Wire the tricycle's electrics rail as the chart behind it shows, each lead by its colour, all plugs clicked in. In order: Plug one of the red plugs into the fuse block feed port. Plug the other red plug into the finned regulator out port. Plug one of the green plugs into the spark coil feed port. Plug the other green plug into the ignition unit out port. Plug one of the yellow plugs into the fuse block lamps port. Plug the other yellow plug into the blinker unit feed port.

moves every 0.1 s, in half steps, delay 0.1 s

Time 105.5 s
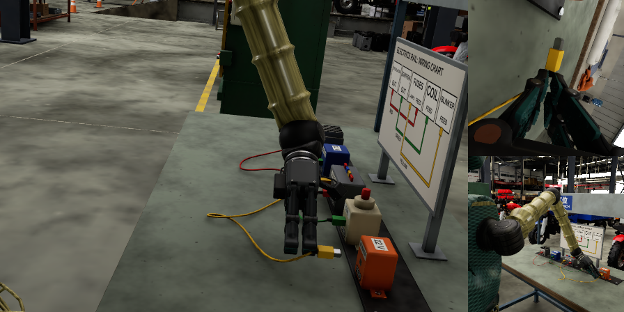C519 R537603452496554416491416446007e480470515

R502500502
hold
hold
R507508509498498502500
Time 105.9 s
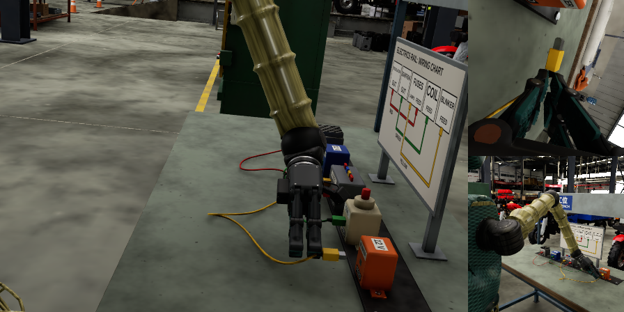C519 R539604451497549413491413451007e480473516

R513514517
R516516521498498502500
R516514519
R507510511498500500500
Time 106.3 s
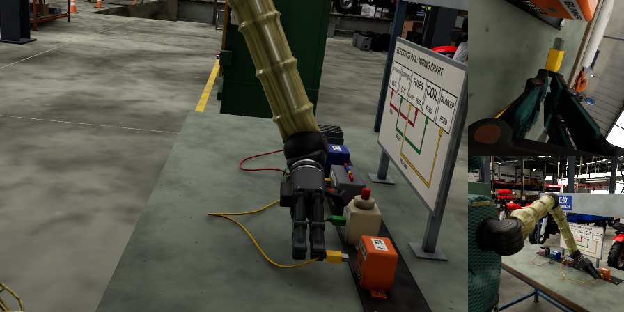C519 R541606454497548413492413452007e481476518

hold
hold
R500498500
hold
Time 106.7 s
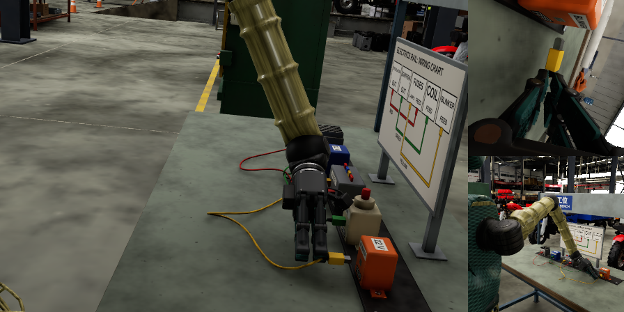C519 R542608456497547412493412453007e481479518

R504502502
R506504502
R508504503498498502500
R510504503
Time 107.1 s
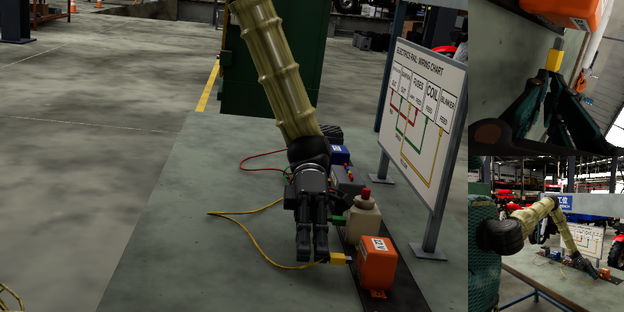C519 R543608456497547412493412453007e482479518

R510502503498500500500
R510502501
R510500501
R510500501
